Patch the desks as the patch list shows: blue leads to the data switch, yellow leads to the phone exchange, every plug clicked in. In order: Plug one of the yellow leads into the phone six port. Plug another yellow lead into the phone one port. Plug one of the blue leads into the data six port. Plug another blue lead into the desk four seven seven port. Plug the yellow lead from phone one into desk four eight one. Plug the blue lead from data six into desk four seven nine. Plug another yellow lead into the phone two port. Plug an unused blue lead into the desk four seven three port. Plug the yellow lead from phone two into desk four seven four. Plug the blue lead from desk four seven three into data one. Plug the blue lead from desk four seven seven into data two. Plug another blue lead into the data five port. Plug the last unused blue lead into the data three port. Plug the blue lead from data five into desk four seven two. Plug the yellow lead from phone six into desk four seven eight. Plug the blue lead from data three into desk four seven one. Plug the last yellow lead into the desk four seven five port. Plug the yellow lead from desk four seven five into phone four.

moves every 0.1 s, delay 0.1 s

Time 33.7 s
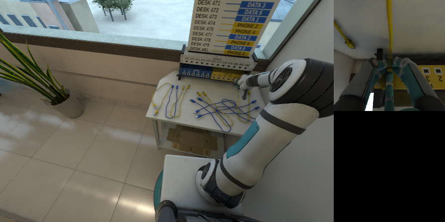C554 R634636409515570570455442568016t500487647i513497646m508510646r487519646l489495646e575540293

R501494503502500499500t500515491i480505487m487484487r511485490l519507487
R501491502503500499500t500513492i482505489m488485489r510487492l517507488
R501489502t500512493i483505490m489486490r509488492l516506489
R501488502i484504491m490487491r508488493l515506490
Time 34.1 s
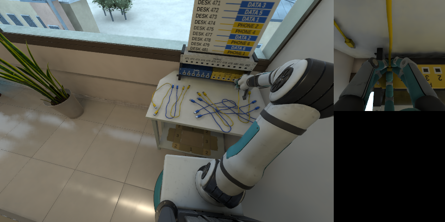C554 R634634409515569571454441567012t500488646i513497646m508511647r491513643l489496647e574540292

R501491504t500511494i485503491r503495497l514505490
R501494506t500510495i486503492m490487491r501499500l514505491
R502496508
R502496510m491488491l513505491
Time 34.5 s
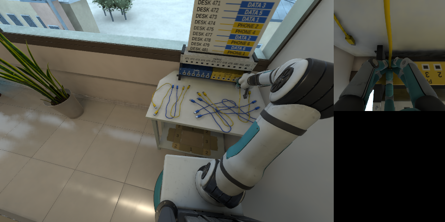C554 R634633409515569570454442567009t500488646i513497646m509511647r493510641l489496647e574540292

R502496511
R502496509t500510495l513505492
hold
hold
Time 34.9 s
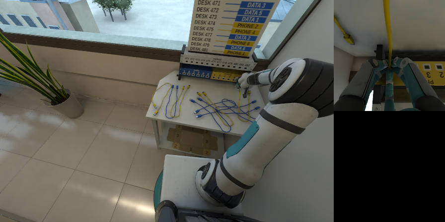C554 R635633411515570570455442567009t500487647i513497646m509511647r493510641l489495647e575541294

R501498504t500510495i487503493m491489492r499500500
R500500499t500505496i491502495m494493494r498502502l508504494
R500500498t500497499i500499499m500501498r496505504l498500498
R499498497t500491500i507496500m504505499r495507505l492498499
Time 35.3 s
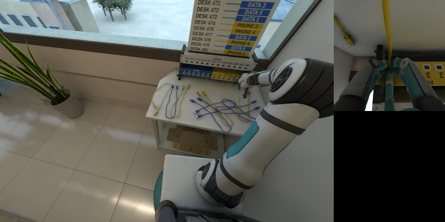C554 R634634410516569571454441567012t500487646i513497645m509512646r491512642l487496646e575540292

R498494491501501500500t500491501i508496501m504506500r496506504l492497500
R497488483m504505501l493498501
R494482472m502503501l497499501
R490479463498500500500t500498500i502499500m501502500r499502500l498499500
